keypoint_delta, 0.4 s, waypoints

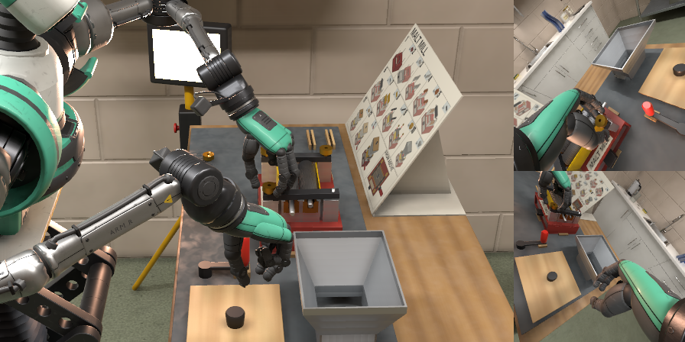R -2 655 883, 0 100 0, 80 0 60, 18, tips 15 31 124, 23 63 125, 6 64 125, -10 40 66, -21 39 60. L 21 712 1225, -1 100 -2, -90 0 44, 31, tips 15 -24 124, 23 -70 126, 7 -70 125, -10 -40 66, -21 -39 59. Base. Camera 858, 0 49 87, 100 0 0

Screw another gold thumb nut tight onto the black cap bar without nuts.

R500500500497501497504501502t500501500r500500500l499500500 L501500500511499457491500544t500495500i500506500m500505500r500501499l500500500 B500500500
